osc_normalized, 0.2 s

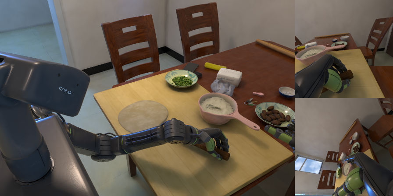R 557 -148 1093, 7 100 7, 95 -4 -32, 96, tips 15 -12 123, 21 106 124, 4 106 125, -13 107 122, -28 104 102. L 579 15 832, 32 -46 -83, -94 -25 -23, 22, tips 17 -27 124, 20 -64 125, 4 -64 125, -13 -61 122, -27 -61 109. Camera 54 -341 1498, 42 69 -58, 85 -53 -2

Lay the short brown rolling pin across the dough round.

[0.000, 0.000, 0.000, 0.000, 0.000, 0.000, -1.00, 0.000, 0.000, 0.000, 0.000, 0.000, 0.000, 0.000, 0.000, 0.000, 0.000, 0.000, 0.000, 0.000, 0.000, 0.000, -0.002, 0.077, 0.160, 0.010, 0.012, 0.071, 0.84, -0.009, 0.000, -0.005, 0.000, 0.000, 0.000, 0.000, 0.000, 0.000, 0.000, 0.000, 0.000, 0.000, 0.000, 0.000]
